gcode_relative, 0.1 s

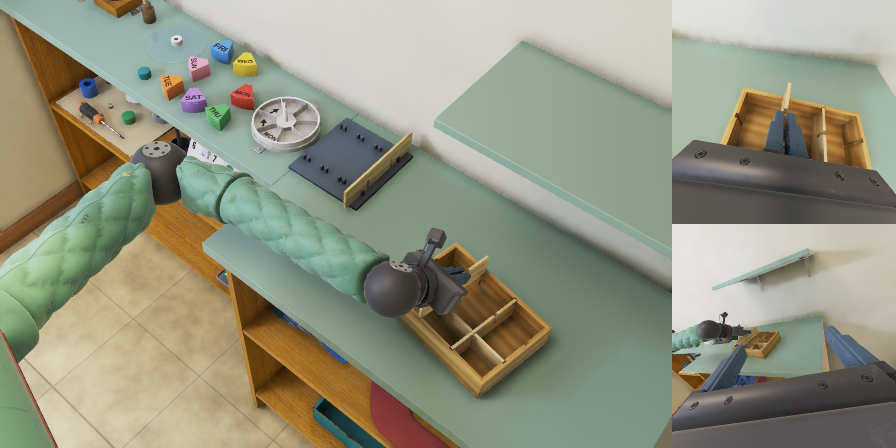R 417 -551 1080, 96 29 -7, 28 -96 -7, 110. L 797 -164 922, 80 -18 -57, -22 -98 0, 4. Base. Camera 96 -451 1979, 48 39 -78, 63 -78 0

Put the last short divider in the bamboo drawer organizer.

T2 G91 G1 X-0.5 Y0.0 Z-2.1 A0.0 B0.0 C0.0 S0.2
